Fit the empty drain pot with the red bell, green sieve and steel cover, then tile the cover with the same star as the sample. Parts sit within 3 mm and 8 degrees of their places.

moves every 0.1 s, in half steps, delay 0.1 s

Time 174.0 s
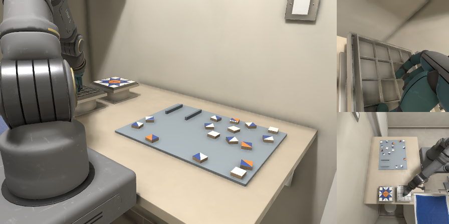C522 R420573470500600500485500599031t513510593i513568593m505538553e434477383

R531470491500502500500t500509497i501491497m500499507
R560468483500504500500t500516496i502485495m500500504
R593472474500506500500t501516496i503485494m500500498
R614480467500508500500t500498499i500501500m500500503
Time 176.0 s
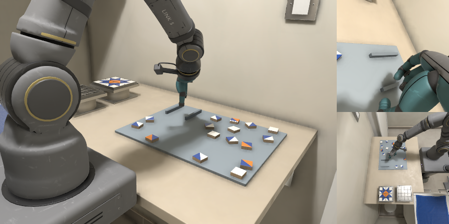C522 R510568440500600500506500600021t514516591i514563591m505537562e469473369

R630512454500508500500
R630512454500510500500
R630514454500510500500
R630516454500510500500
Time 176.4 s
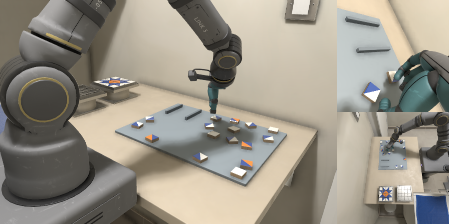C522 R532570432499600500511500599021t514516591i514563591m505537562e479479370

R628518453499508498500
R623522452499508498500
R612524457499508498500
R596526464
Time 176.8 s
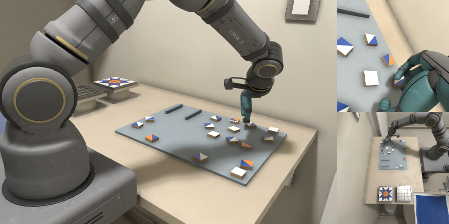C522 R556573423499600500516500599021t514516591i514563591m505537562e493490371

R571526472502506499500
R547524482
R524516490
R512508497
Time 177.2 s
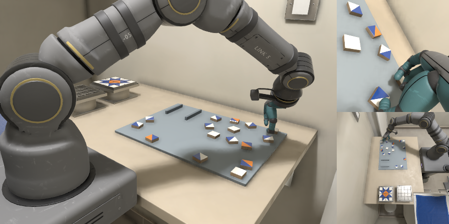C522 R567577418499600500519500598021t514516591i514563591m505537562e499497370

R504502498499500498500
hold
hold
R500500500
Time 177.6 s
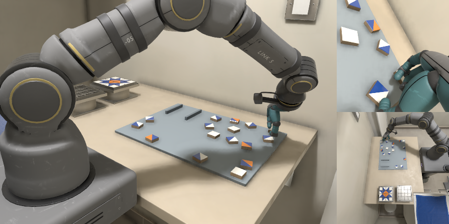C522 R569578418500600500519500598021t514516591i514563591m505537562e499498370

R500508500
R498518501
R498526501
R500530500
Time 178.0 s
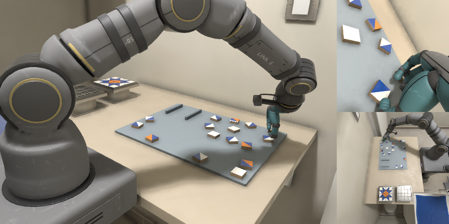C522 R569580418500600500519500598021t514516591i514563591m505537562e500499370

R500528500
R500522500
R500512500
hold
